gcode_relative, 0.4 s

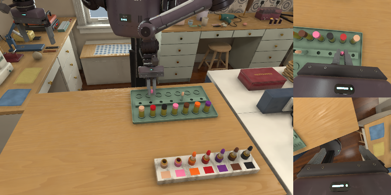R 445 -323 1183, 0 0 -100, 0 -100 0, 110. L 442 159 971, 46 14 -88, 29 -96 0, 12. Base. Camera 1072 242 1500, -74 -13 -66, -18 98 1

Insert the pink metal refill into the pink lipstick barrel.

T1 G91 G1 X0.0 Y0.1 Z0.1
T2 G91 G1 X65.4 Y30.8 Z35.2 A0.0 B0.0 C0.0 S0.0
